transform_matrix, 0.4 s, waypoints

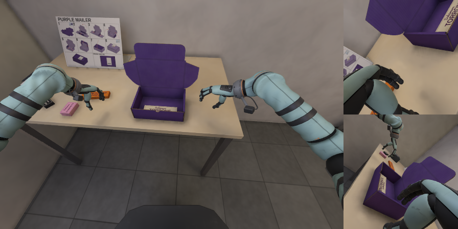R 538 -152 936, 14 28 -95, 43 84 31, 48, tips 13 9 104, 18 70 105, 4 70 105. L 573 341 897, -8 7 -99, -94 34 10, 58, tips 13 -4 105, 18 -74 105, 3 -74 105. Base. Head 0 42. Camera 160 0 1330, 62 0 -78, 0 -100 0
right matrix: -0.890 0.435 0.140 0.538 0.457 0.845 0.279 -0.152 0.004 0.312 -0.950 0.936; gripper: 0.048; thumb: 0.013 0.009 0.104; index: 0.018 0.070 0.105; middle: 0.004 0.070 0.105
left matrix: -0.345 -0.935 -0.082 0.573 -0.938 0.340 0.067 0.341 -0.035 0.100 -0.994 0.897; gripper: 0.058; thumb: 0.013 -0.004 0.105; index: 0.018 -0.074 0.105; middle: 0.003 -0.074 0.105
base: 0.000 0.000 0.000
head: -0.002 0.734

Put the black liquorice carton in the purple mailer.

right matrix: -0.890 0.435 0.141 0.537 0.457 0.844 0.282 -0.154 0.004 0.315 -0.949 0.936
left matrix: -0.344 -0.935 -0.081 0.572 -0.938 0.339 0.070 0.339 -0.038 0.100 -0.994 0.898; index: 0.018 -0.075 0.105
base: 0.016 0.045 -0.032
head: -0.005 0.732
